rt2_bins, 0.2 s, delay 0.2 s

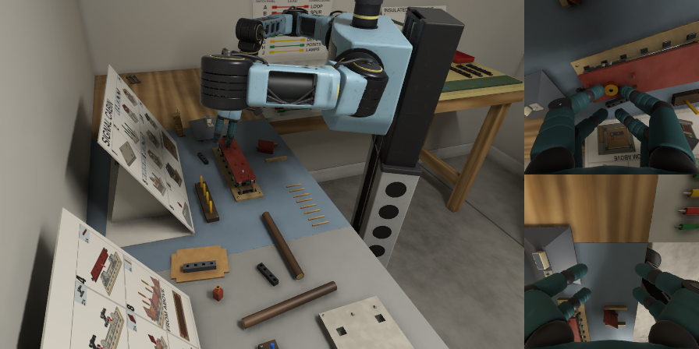R 364 -178 100, 0 0 -100, -89 -46 0, 57, tips 19 -37 119, 19 36 119, -19 36 119, -19 -36 119. L 402 54 68, 23 4 -97, -16 99 0, 19, tips 19 18 131, 19 -18 131, -19 -13 129, -19 12 129. Base. Camera 192 947 588, 8 -81 -58, -99 -13 4

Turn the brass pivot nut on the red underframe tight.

0 128 128 128 128 128 128 126 128 128 128 128 128 128 128 128 128 128 128 128 126 132 128 128 128 187 203 128 128 128 128 128 128 128 125 129 128 131 129 128 128 128
